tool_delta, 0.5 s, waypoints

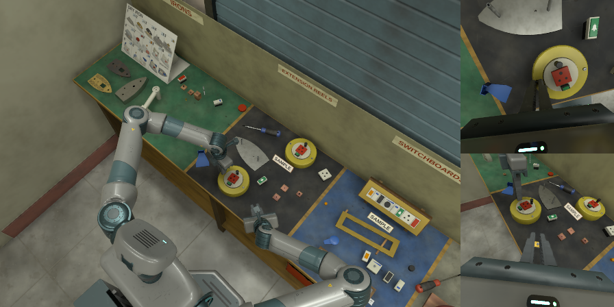R 17 1524 566, -12 71 70, 99 1 17, 12. L -131 1602 783, 0 100 -1, 64 -1 -77, 7. Camera 1657, -5 88 48, 100 6 0

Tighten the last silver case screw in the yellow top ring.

R500501500499499501500 L504495500500500636493
